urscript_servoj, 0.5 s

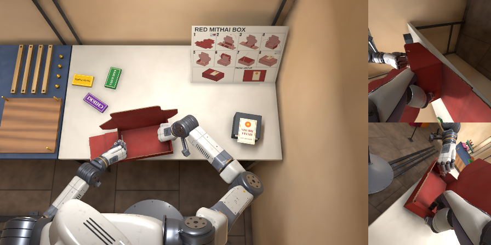R joints 30 36 -54 93 65 -63 -62, 468 -130 856, 15 -14 -98, -10 98 -15, 0, tips 15 39 122, 15 63 125, 6 44 67, -10 41 60, -22 41 54. L joints -12 23 -29 103 26 -21 -87, 450 101 841, 84 9 -54, -4 100 9, 0, tips 15 -41 123, 17 -52 125, 7 -45 63, -10 -43 56, -22 -42 51. Torso joints 846. Base. Camera 131 -194 2188, 29 0 -96, 0 -100 0
servoj([0.5175, 0.6262, -0.9349, 1.6193, 1.1338, -1.1079, -1.0744]) # right
rq_move(255) # right
set_thumb([0.015, 0.039, 0.122]) # right
set_index([0.015, 0.063, 0.125]) # right
set_middle([0.006, 0.044, 0.067]) # right
set_ring([-0.010, 0.041, 0.060]) # right
set_little([-0.022, 0.041, 0.054]) # right
servoj([-0.2026, 0.4096, -0.5115, 1.8051, 0.4607, -0.3643, -1.5190]) # left
rq_move(255) # left
set_thumb([0.015, -0.041, 0.123]) # left
set_index([0.017, -0.052, 0.125]) # left
set_middle([0.007, -0.045, 0.063]) # left
set_ring([-0.010, -0.043, 0.056]) # left
set_little([-0.022, -0.042, 0.051]) # left
set_torso([0.846])
set_base([0.000, 0.000, 0.0000])

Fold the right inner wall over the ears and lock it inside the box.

servoj([0.4585, 0.6273, -0.8759, 1.5165, 1.3251, -1.0178, -1.2791]) # right
set_thumb([0.018, 0.055, 0.117]) # right
set_index([0.018, 0.045, 0.119]) # right
set_middle([0.007, 0.045, 0.064]) # right
set_ring([-0.011, 0.043, 0.057]) # right
set_little([-0.022, 0.041, 0.051]) # right
servoj([-0.2071, 0.4033, -0.5156, 1.7775, 0.4423, -0.3264, -1.5390]) # left
set_thumb([0.018, -0.080, 0.100]) # left
set_index([0.025, -0.015, 0.100]) # left
set_ring([-0.010, -0.044, 0.056]) # left
set_base([0.000, 0.000, 0.0003])
